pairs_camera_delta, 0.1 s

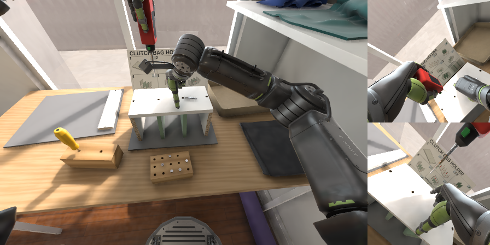R -40 -105 528, -3 65 76, -29 -73 62, 71, tips 15 -12 123, 15 105 124, 6 44 74, -10 40 66, -21 39 60. L -106 -283 393, 3 69 72, -16 71 -68, 36, tips 19 -22 124, 21 -73 126, 5 -72 125, -13 -66 121, -27 -68 109. Base. Head 0 47. Camera 525, 0 -68 -73

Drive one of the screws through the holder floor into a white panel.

R: position x=+0 y=+0 z=+1 rotation rx=+0.0 ry=-0.1 rz=+0.0 grip=+1 thumb thumb_x=+0 thumb_y=+0 thumb_z=+0 index index_x=+1 index_y=+0 index_z=+0 middle middle_x=+0 middle_y=+0 middle_z=+0 ring ring_x=+0 ring_y=+0 ring_z=+0 little little_x=+0 little_y=+0 little_z=+0 | L: position x=+0 y=-1 z=+0 grip=-15 thumb thumb_x=+0 thumb_y=-33 thumb_z=-12 index index_x=+0 index_y=+19 index_z=-5 middle middle_x=+0 middle_y=+11 middle_z=-4 ring ring_x=+1 ring_y=+3 ring_z=-1 little little_x=+0 little_y=+0 little_z=+0 | base forward=+1 left=+32 turn_left=-3.8 | head pan=-0.1 tilt=-0.1
